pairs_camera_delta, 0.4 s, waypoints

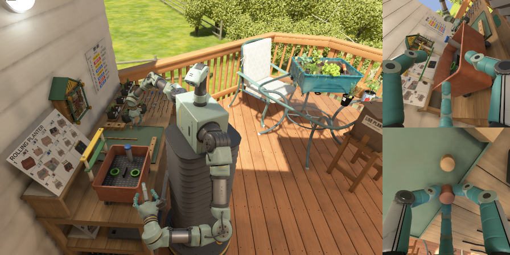R -461 -32 1907, -1 79 61, 6 -61 79, 23, tips 0 -18 147, 18 10 146, -17 10 146. L -226 308 1105, -31 -58 75, 82 24 52, 67, tips 0 42 146, 36 -21 147, -36 -21 146. Base. Camera 1999, 1 -79 -61

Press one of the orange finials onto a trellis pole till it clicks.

R: position x=+1 y=-65 z=-63 grip=-15 thumb thumb_x=+0 thumb_y=+7 thumb_z=-3 index index_x=-10 index_y=-6 index_z=-4 middle middle_x=+8 middle_y=-5 middle_z=-4 | L: position x=+0 y=+0 z=+0 rotation rx=-0.2 ry=-0.1 rz=+0.6 grip=+1 index index_x=-1 index_y=+0 index_z=+0 middle middle_x=+0 middle_y=+0 middle_z=+0 | base forward=+0 left=+0 turn_left=+0.0
